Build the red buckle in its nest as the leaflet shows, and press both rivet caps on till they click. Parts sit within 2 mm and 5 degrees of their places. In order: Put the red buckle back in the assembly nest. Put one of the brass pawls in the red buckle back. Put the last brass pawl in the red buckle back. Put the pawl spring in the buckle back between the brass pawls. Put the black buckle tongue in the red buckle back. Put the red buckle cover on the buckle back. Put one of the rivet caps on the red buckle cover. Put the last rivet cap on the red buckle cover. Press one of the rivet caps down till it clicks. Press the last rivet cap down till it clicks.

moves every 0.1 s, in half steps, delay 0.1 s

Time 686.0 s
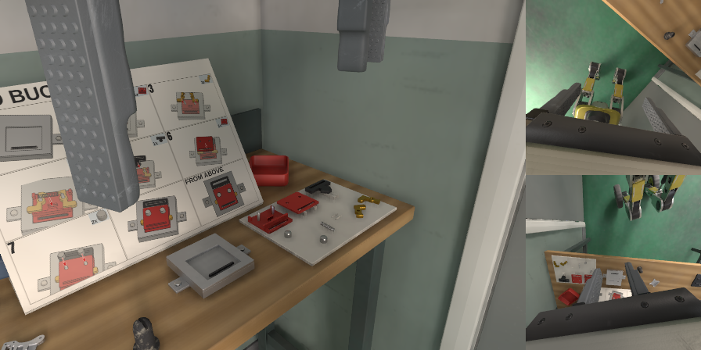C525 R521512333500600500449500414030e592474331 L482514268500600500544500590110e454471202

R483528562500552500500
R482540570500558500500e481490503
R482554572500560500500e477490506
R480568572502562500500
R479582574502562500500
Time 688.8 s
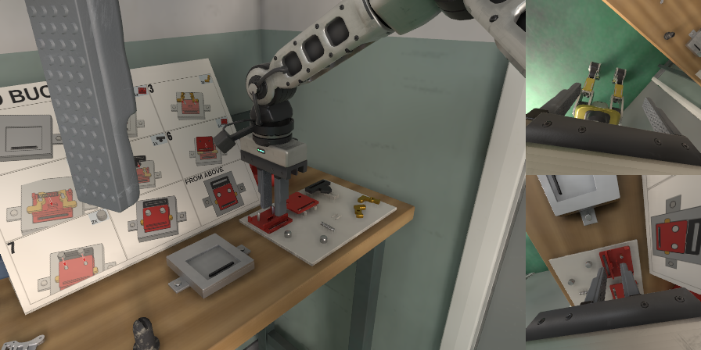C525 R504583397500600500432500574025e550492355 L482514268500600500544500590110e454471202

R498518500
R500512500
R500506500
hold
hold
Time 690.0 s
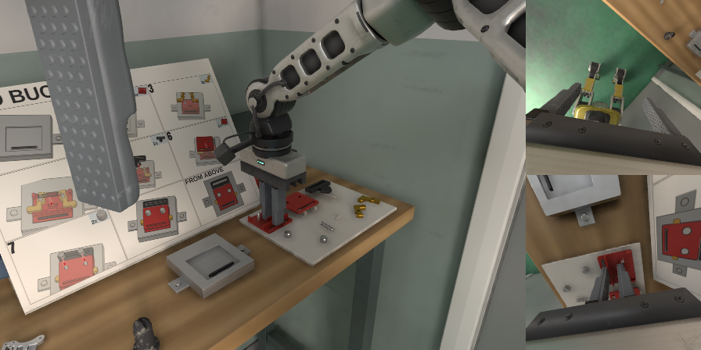C525 R504588397500600500432500574016e549494356 L482514268500600500544500590110e454471202

R498460498
R497456493
R489466484
R477484466
R462496447
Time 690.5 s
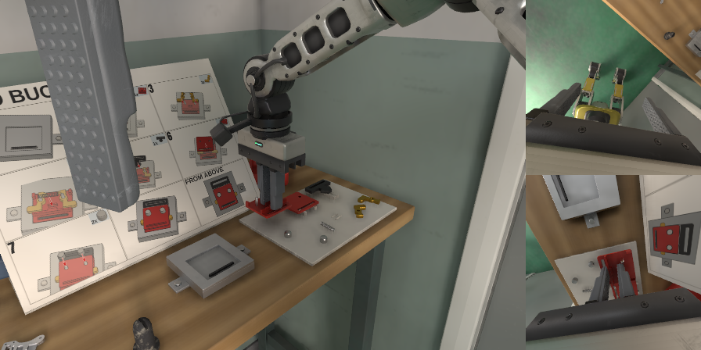C525 R502579395500600500432500574016e551489354 L482514268500600500544500590110e454471202

R453500431
R448500424e476484488
R446500422e486498498
R448500424e489508502
R455500431e484506501
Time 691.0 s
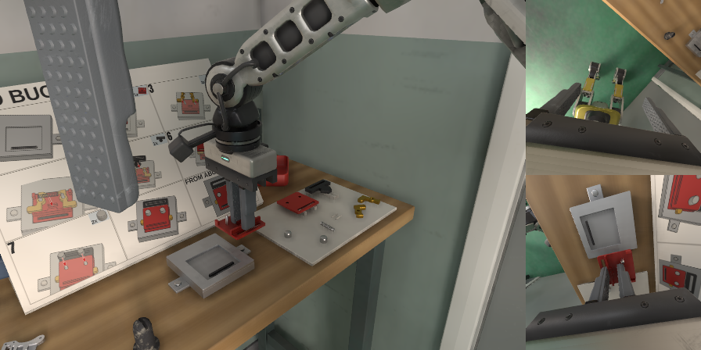C525 R490578377500600501432500574016e545485351 L482514268500600500544500590110e454471202

R464506447e483510503
R477518468e487516506
R490524486
R497520495
R500512500
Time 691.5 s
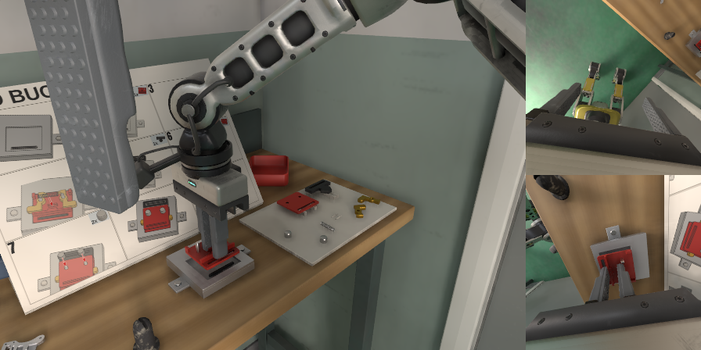C525 R482582365500600500433500574016e542488351 L482514268500600500544500590110e454471202

hold
hold
hold
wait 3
R500502502
R499504504
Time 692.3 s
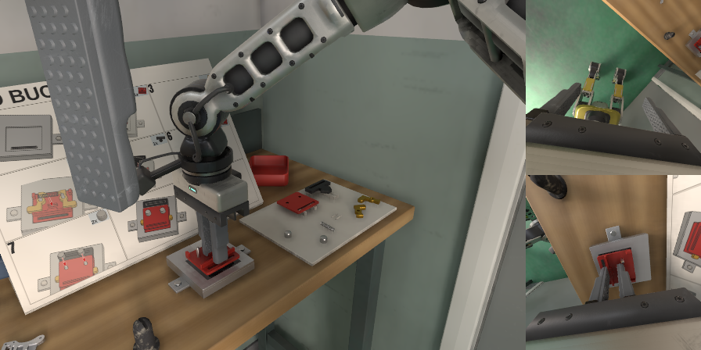C525 R482583365500600500432500574016e541488352 L482514268500600500544500590110e454471202

R500506502
R500508500
R502508500
R502508500
R500508500
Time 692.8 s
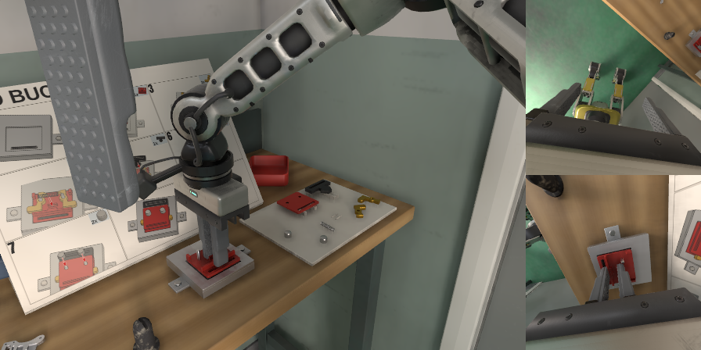C525 R482585366500600500432500574016e541489352 L482514268500600500544500590110e454471202

R500508500
hold
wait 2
R500502500
R500500500
hold
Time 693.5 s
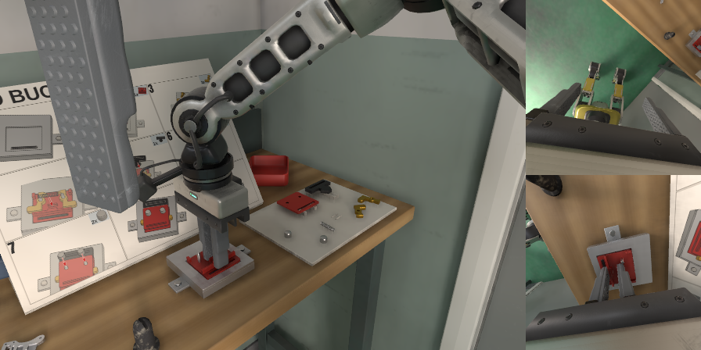C525 R482586366500600500432500574016e540489352 L482514268500600500544500590110e454471202

hold
hold
R500500500500498502500
R500498500497498506500
R500498500497498508500
hold
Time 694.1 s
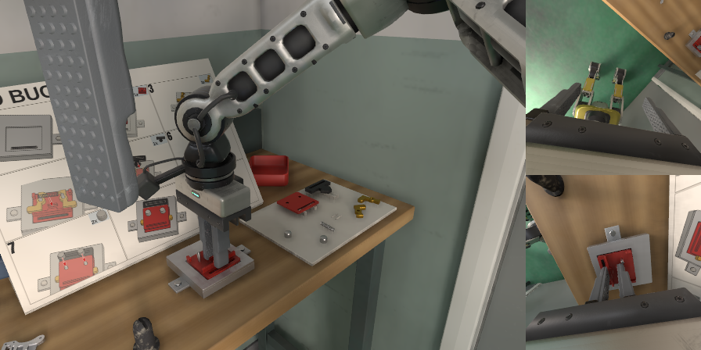C525 R482585366497600499432499573016e542490353 L482514268500600500544500590110e454471202

R500502500
R500506500
R500508500
hold
hold
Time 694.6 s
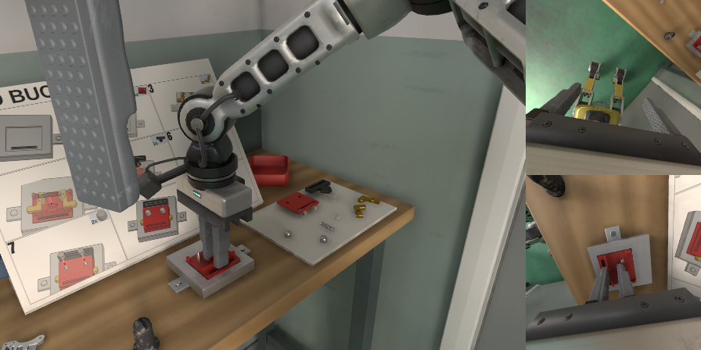C525 R482586366496600499431498573016e542490353 L482514268500600500544500590110e454471202

R500504500
R500500500
hold
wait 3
R502498500
hold
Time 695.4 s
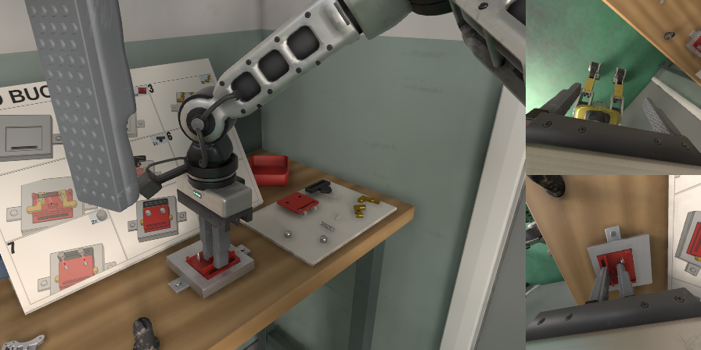C525 R482586366496600499431498573016e543490353 L482514268500600500544500590110e454471202

hold
R500502500
R500506500
R500508500
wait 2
R500502500
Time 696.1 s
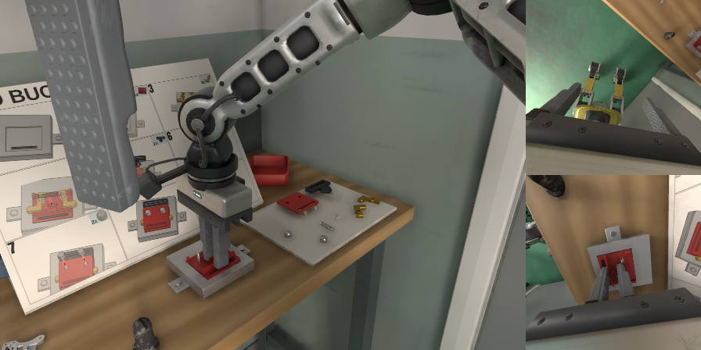C525 R482586366496600499432498573016e542490353 L482514268500600500544500590110e454471202

R500498500498500500500
R498498500498502498500
hold
R498502498
hold
R500504500
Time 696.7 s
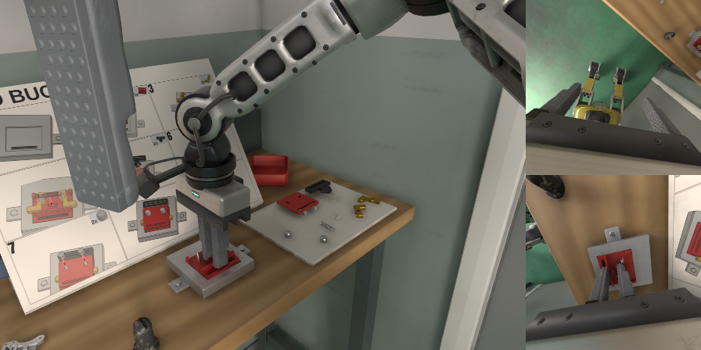C525 R482586366497600498432500574016e542490353 L482514268500600500544500590110e454471202

R500504500
hold
hold
hold
R500504500498500500535
hold
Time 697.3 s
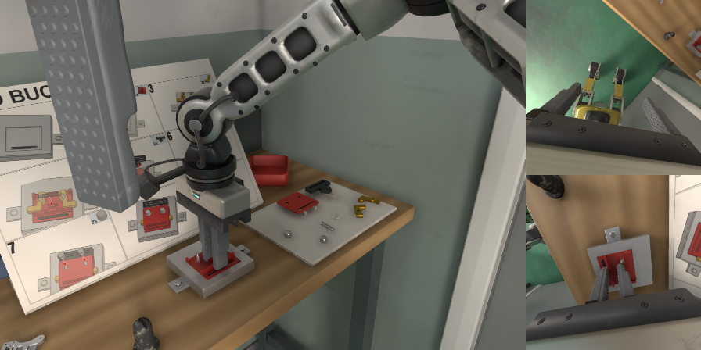C525 R482586365497600498432499573016e542490353 L482514268500600500544500590110e454471202

hold
hold
R500490500
R500476500
R502466500
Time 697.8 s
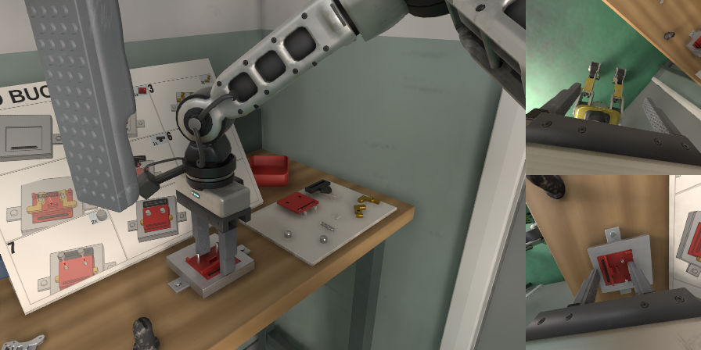C525 R482585365497600498432500573051e542490353 L482514268500600500544500590110e454471202

R506464503
R516472511500496500500
R533486522500490498500
R551498535502486498500
R569502548502482500500
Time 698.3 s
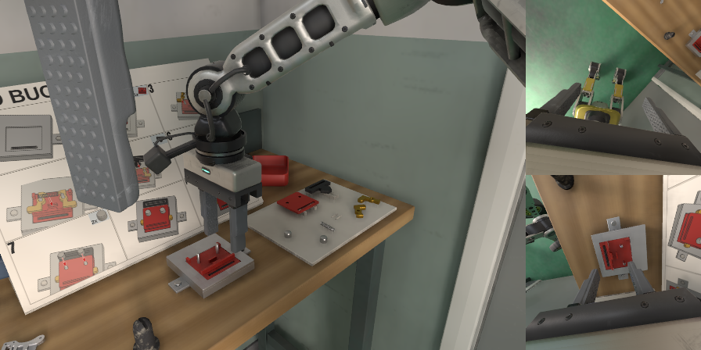C525 R487578369498600498429500570051e548488353 L482514268500600500544500590110e454471202

R580500554500480500500
R584500557500478498500
R583500559502478498500
R583502559502478498500
R584502557502478498500
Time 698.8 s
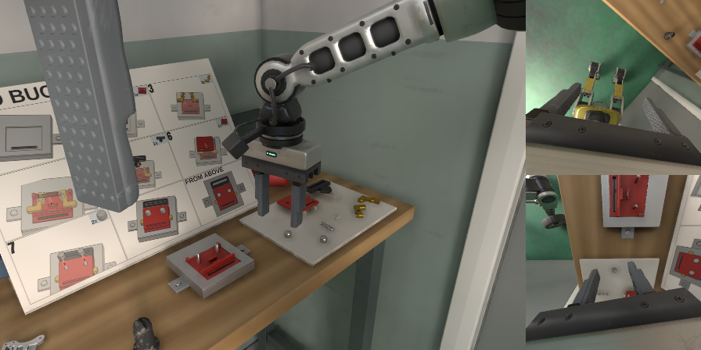C525 R508578384498600499417499555051e568495355 L482514268500600500544500590110e454471202

R583502559502478498500
R583500559500478498500e546520492
R585500559500478498500e532508491
R586500557502478498500
R584500557502478498500
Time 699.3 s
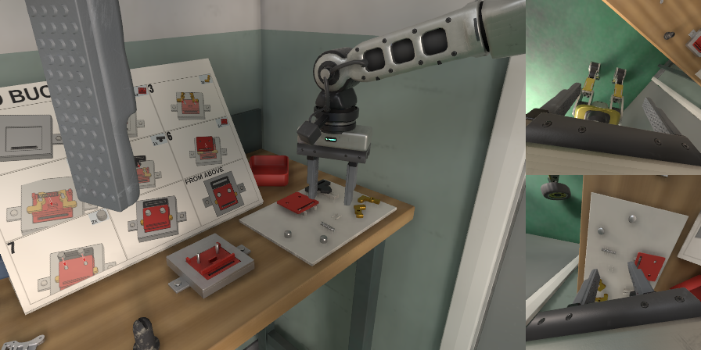C525 R531578400499600499407499537051e582501354 L482514268500600500544500590110e454471202

R578500554502478498500
R567502546500482498500
R549510535500486498500
R529522521500492498500
R513528508
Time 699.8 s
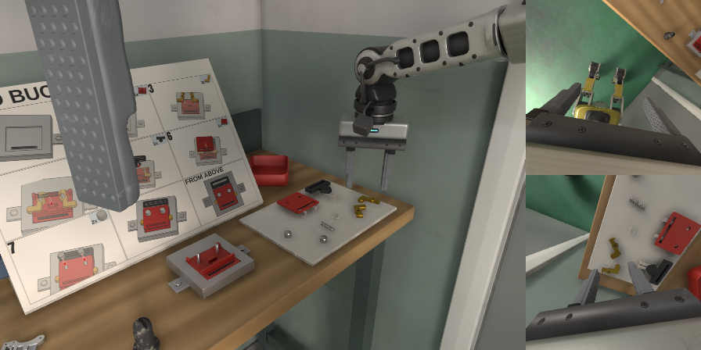C525 R548580411500600500402500522051e585504353 L482514268500600500544500590110e454471202

R506522503
R500514500
hold
hold
hold
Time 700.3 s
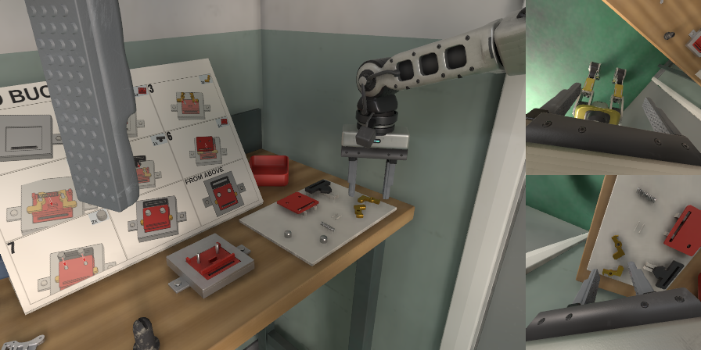C525 R549584412500600500402500521051e585507354 L482514268500600500544500590110e454471202

hold
R500500500
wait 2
R502506500
R506514501500502500500
R506518501
R502516500
R500512502
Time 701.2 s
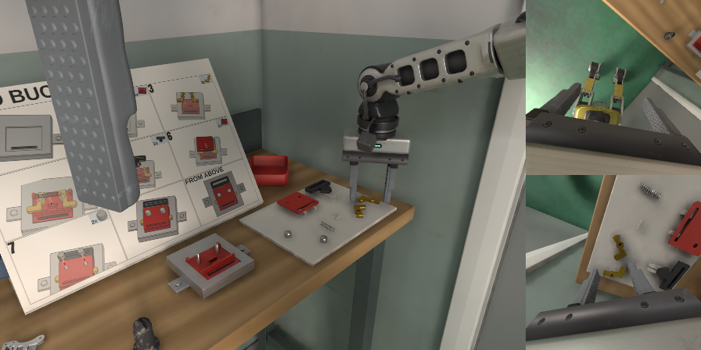C525 R550587412500600500402500522051e585508354 L482514268500600500544500590110e454471202

R500510502
hold
hold
hold
R500500500500500500479
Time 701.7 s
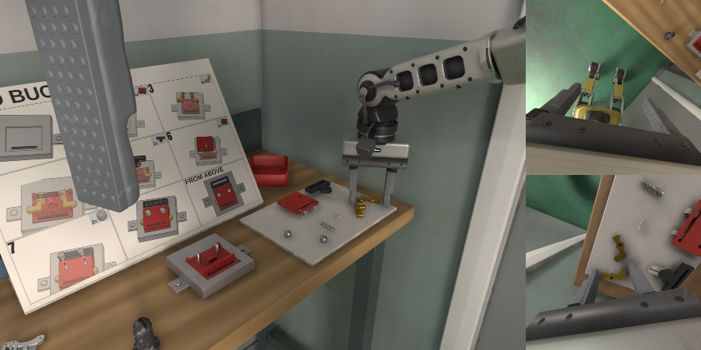C525 R550589412500600500402500522051e585510354 L482514268500600500544500590110e454471202

hold
hold
hold
R500490500
R500470500
R498454500500502500500
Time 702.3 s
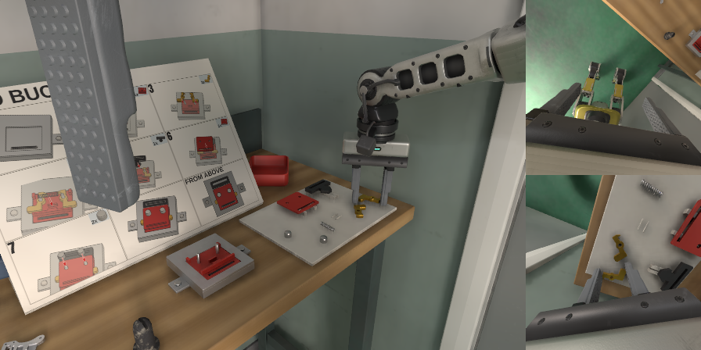C525 R550587412500600500402500522041e585509354 L482514268500600500544500590110e454471202

R496452497500506500500
R487464492500520500500
R472482483500538500500
R456496474500562500500
R441500466500584500500
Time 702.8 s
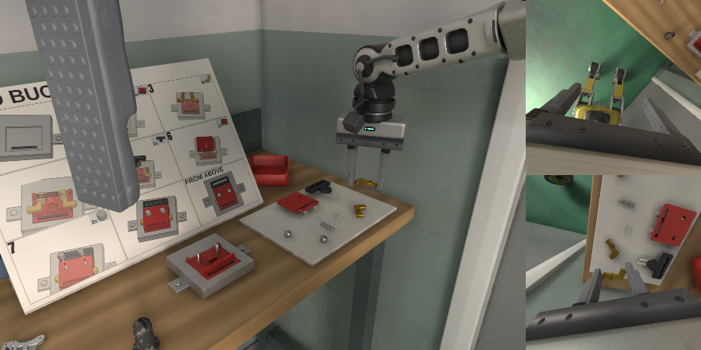C525 R546578410500600500409500542041e585503353 L482514268500600500544500590110e454471202

R432500460500596500500e473476504
R428500457500602500500e465470504
R428498457500604502500e459468503
R428498459500606502500
R428498459500606500500
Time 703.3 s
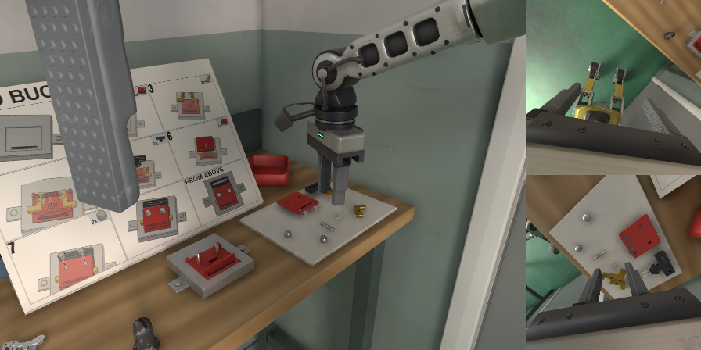C525 R528578399500600500476500597041e577496353 L482514268500600500544500590110e454471202

R426500457500604500500
R426500457500604500500
R428498459500606502500
R428498459500606502500
R428498457500604500500
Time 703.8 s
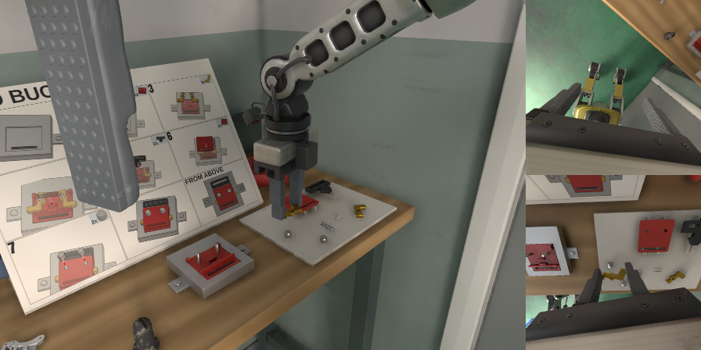C525 R508578388500600500567500575041e560487352 L482514268500600500544500590110e454471202

R428500457500604500500e437486489
R428500459500604500500e461508502
R433500464500596500500e474520508
R443500468500584500500e478520508
R459502477500562502500e481514505
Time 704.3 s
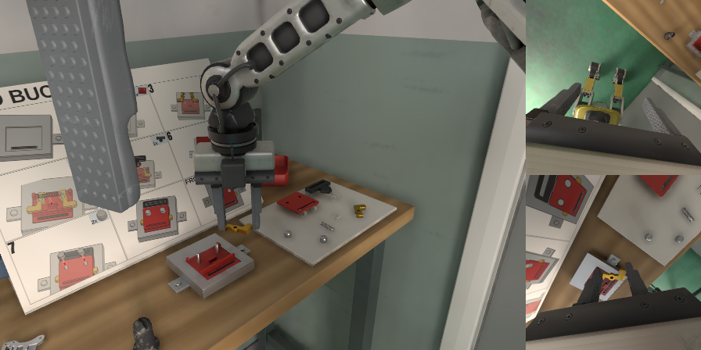C525 R489579377500600500600500493041e545485351 L482514268500600500544500590110e454471202

R476508486500538502500e484508501
R489510494500518500500
R496508497500506500500
R498504500
hold
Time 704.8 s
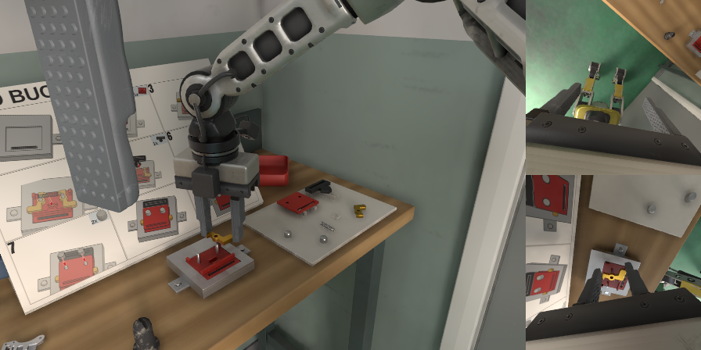C525 R484580374500600500595500469041e541487351 L482514268500600500544500590110e454471202

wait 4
R502500500
R502502502500498500500
R502506502
R500508502
R500508500
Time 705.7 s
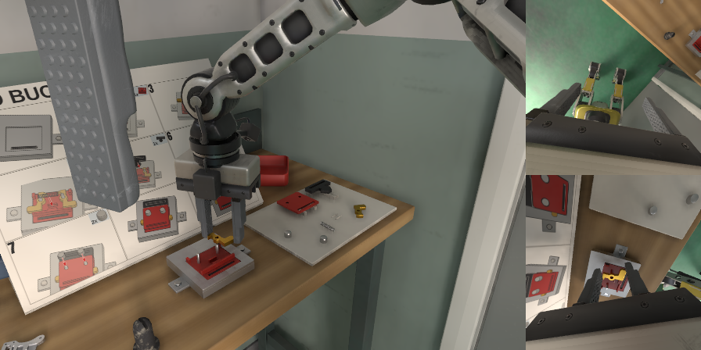C525 R484581374500600500595500470041e541488351 L482514268500600500544500590110e454471202

R500510500
R500510500
R500510500
R500508500
R500510500
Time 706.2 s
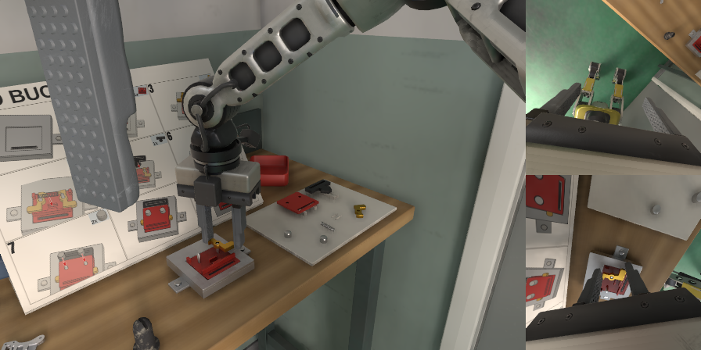C525 R484584374500600500595500470041e540489352 L482514268500600500544500590110e454471202

R500510500
R500510500
R500506500
hold
hold
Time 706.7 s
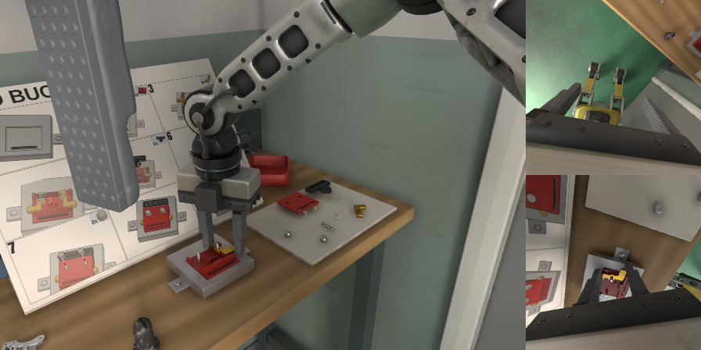C525 R484586374500600500595500470041e540490352 L482514268500600500544500590110e454471202

R500500500500500500510
hold
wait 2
R500498500
R500486500
R500472500
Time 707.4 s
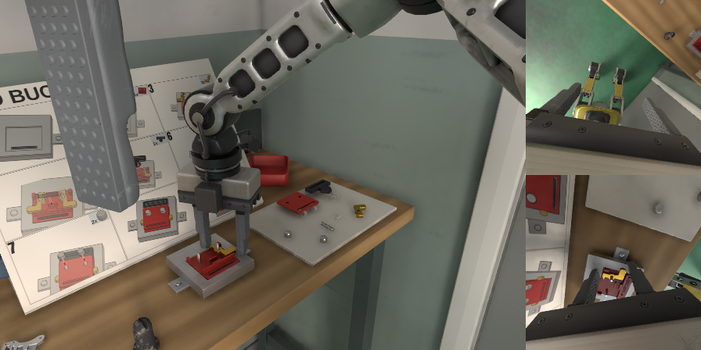C525 R484586374500600500595500470051e540490352 L482514268500600500544500590110e454471202

R502464500500498500500
R510466504500494500500
R526478513500482500500
R545492522500468500500
R564502531500456500500
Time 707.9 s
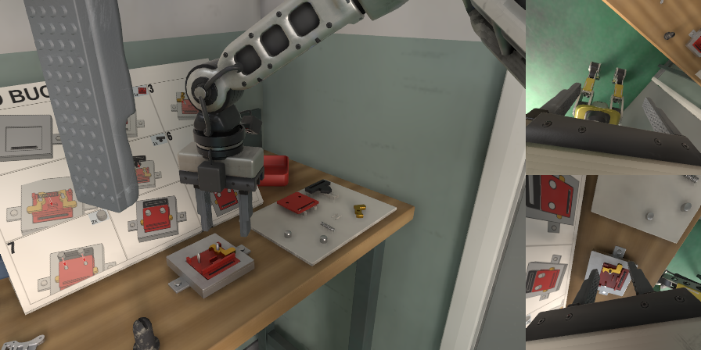C525 R487578375500600500597500476051e545487352 L482514268500600500544500590110e454471202

R579502538500446500500
R588500541500440498500
R590500542500438498500
R590502542500438500500
R590502542500436500500
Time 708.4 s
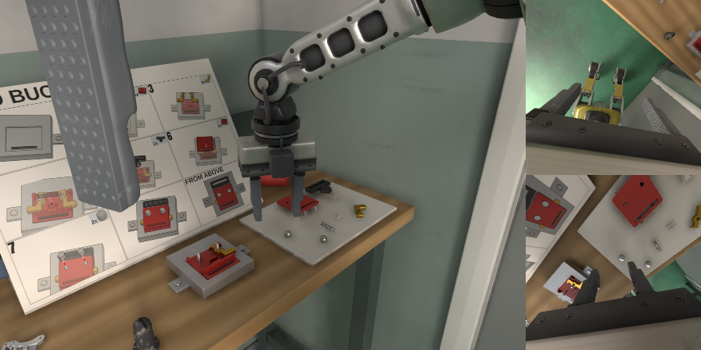C525 R508578386500600500597500524051e565492355 L482514268500600500544500590110e454471202

R588502541500436498500
R588500543500438498500
R590500544500438498500
R588500541500438500500
R577500535500446500500
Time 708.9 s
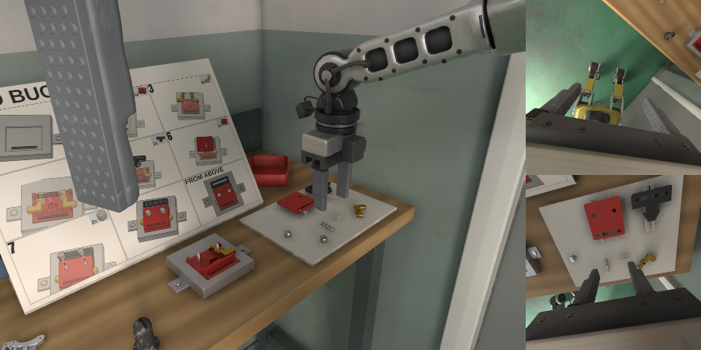C525 R532578397500600500568500574051e583500353 L482514268500600500544500590110e454471202

R564504531502456500500
R541516521500470498500
R523526510500484498500
R508528503
R502518502
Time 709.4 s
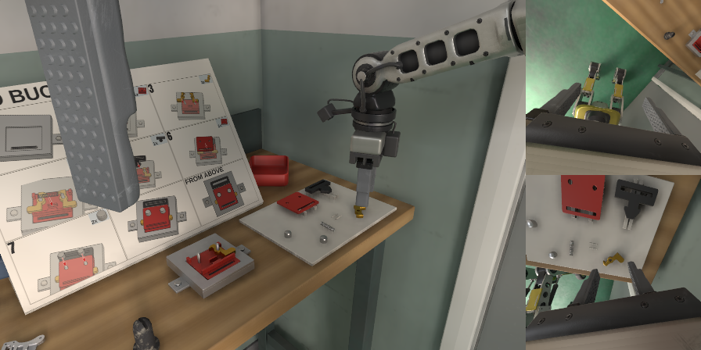C525 R546582404500600500539500592051e588501351 L482514268500600500544500590110e454471202

R500510500
hold
hold
hold
hold
R500506500500498500500
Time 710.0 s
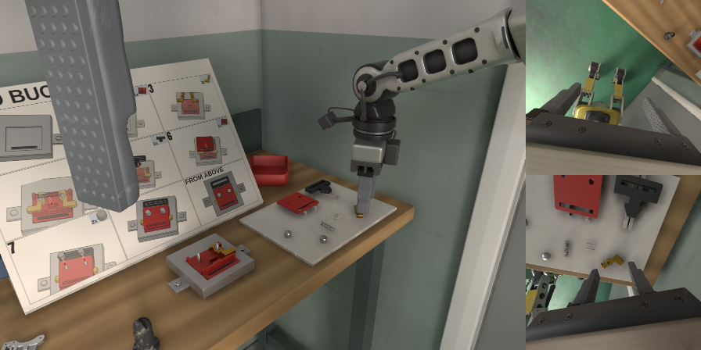C525 R546584404500600500538500592051e587502351 L482514268500600500544500590110e454471202

R500514498
R500518498
R500516500
R500512502
R500510500
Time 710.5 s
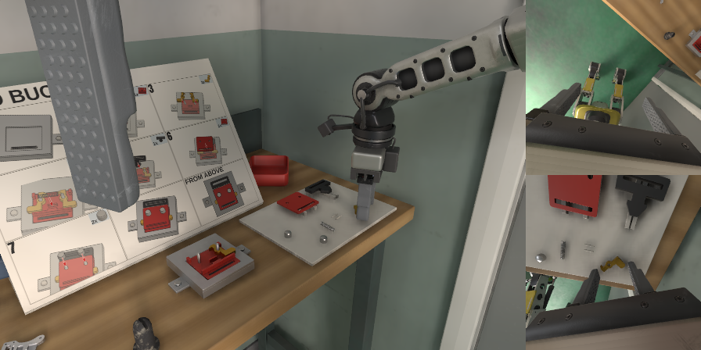C525 R546588404500600500538500593051e587504352 L482514268500600500544500590110e454471202

hold
hold
hold
R500500500500498500478
hold
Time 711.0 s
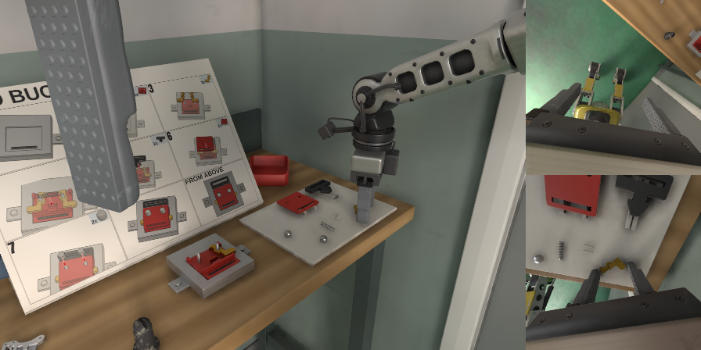C525 R546589403500600500537500593049e587504352 L482514268500600500544500590110e454471202

R500500500500500500500
hold
R500488500
R500470500
R498456500500502500500
R494452499500506500500
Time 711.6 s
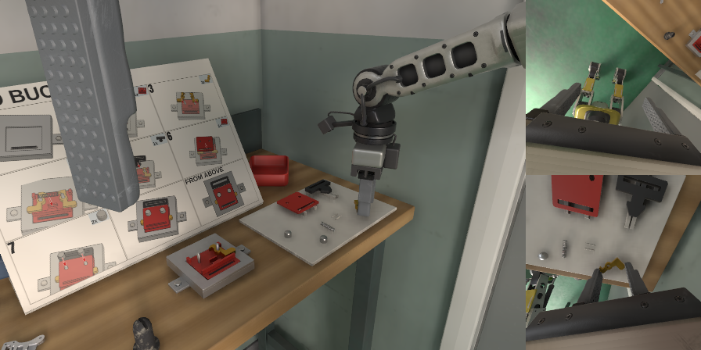C525 R546585403500600500537500593041e587503351 L482514268500600500544500590110e454471202

R483462491500516500500
R467482482500534500500
R446496469500554500500
R425500461500574500500
R414500455500586500500
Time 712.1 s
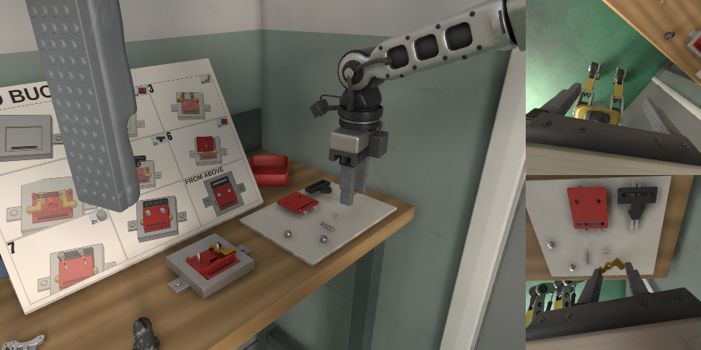C525 R537578399500600500564500577041e586499351 L482514268500600500544500590110e454471202

R411500452498590500500
R409500450500592502500e445482513
R409500450500594502500e432464507
R407498450500594502500e420458503
R409498452500594500500e413460497
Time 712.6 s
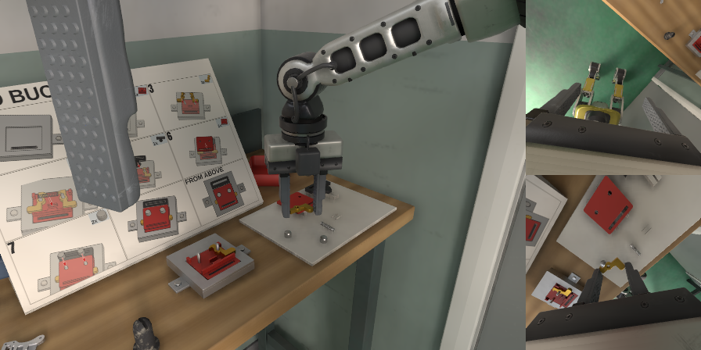C525 R513579385500600500600500504041e573495354 L482514268500600500544500590110e454471202

R409498452500592500500
R409498452500592502500
R409498452500592502500
R409500452500592500500e419494486
R416500457500586500500e436510493
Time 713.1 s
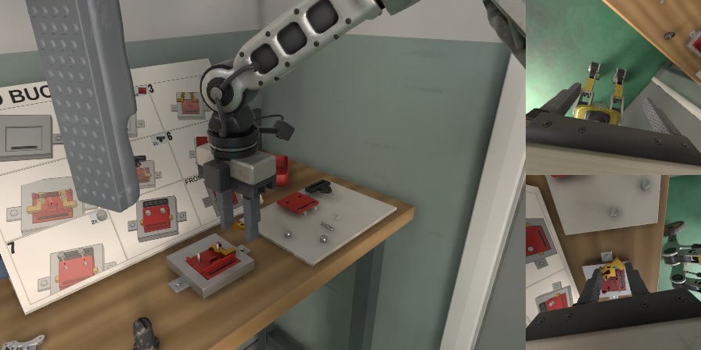C525 R488578372500600500569500428041e548485351 L482514268500600500544500590110e454471202

R429500464500574502500e452514496
R448500473500554502500e460508495
R470506485500534500500e472506495
R487510494500516500500
R496510499
